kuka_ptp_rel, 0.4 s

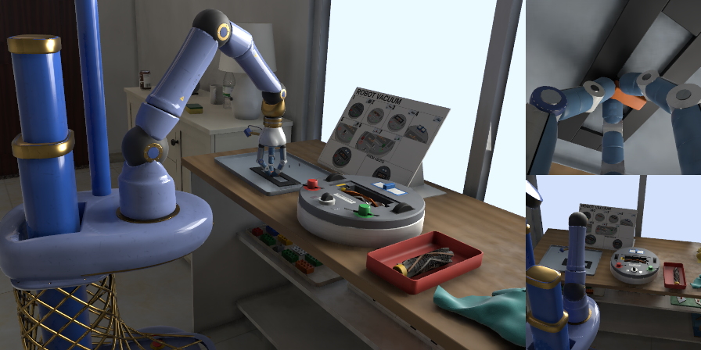R joints -19 28 14 104 -9 49 22, 453 224 785, 0 0 -100, 97 25 0, 7, tips 0 -7 145, 13 7 146, -11 5 146. Torso joints 383. Base. Camera 30 -1174 1271, 26 91 -32, 96 -26 3

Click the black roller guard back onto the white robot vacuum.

PTP_REL {A1 0.34, A2 -1.78, A3 0.35, A4 -1.03, A5 0.66, A6 2.75, A7 -0.58}
GRIP(0.0)
SET_thumb({thumb_x 0.0, thumb_y 2.2, thumb_z -1.0})
SET_index({index_x -2.2, index_y -1.0, index_z -1.5})
SET_middle({middle_x 0.9, middle_y -0.1, middle_z -0.9})
